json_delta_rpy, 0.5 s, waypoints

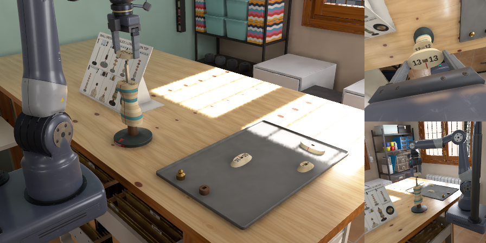R 424 167 322, 0 -1 -100, 8 -100 1, 89. Base. Camera -228 -888 647, 58 69 -43, 76 -65 -3

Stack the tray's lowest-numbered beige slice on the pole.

{"arm": {"position": {"x": -0.2, "y": 8.4, "z": -5.0}, "rotation": {"roll": 0.3, "pitch": -0.1, "yaw": 1.0}, "grip": 0.76}, "base": {"forward": 0.1, "left": -0.1, "turn_left": 0.0}}
